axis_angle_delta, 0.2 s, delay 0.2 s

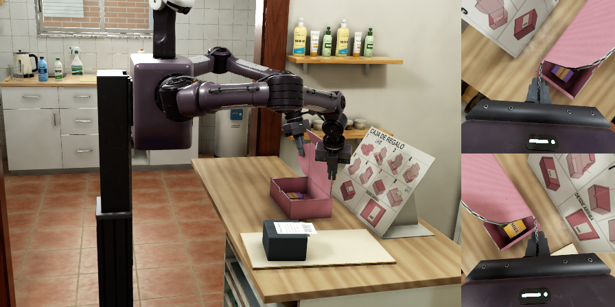R 601 -131 1037, 19 32 -93, 88 -48 2, 2. L 599 138 1037, 21 -31 -93, -85 -52 -2, 2. Base. Camera -118 -1623 1583, 23 93 -29, 97 -23 4

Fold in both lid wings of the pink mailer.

right position: -1.0 0.7 -0.1; rotation: -0.01 -0.04 -1.00 16.6; gripper: 0.0
left position: -0.9 -0.7 -0.1; rotation: 0.00 -0.05 1.00 16.4; gripper: 0.0
base: 0.0 0.0 0.0
